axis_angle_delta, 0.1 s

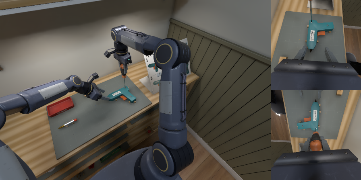R 575 -262 1011, 0 0 -100, 98 21 0, 33. L 533 -104 906, 4 -60 -80, -100 -7 0, 64. Base. Camera 41 -40 1487, 56 -33 -76, -50 -87 0

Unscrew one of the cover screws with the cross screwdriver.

right position: 0.0 0.0 0.0; rotation: 0.00 0.00 -1.00 30.7; gripper: 0.0
left position: 0.0 0.0 0.0
base: 0.0 0.0 0.0
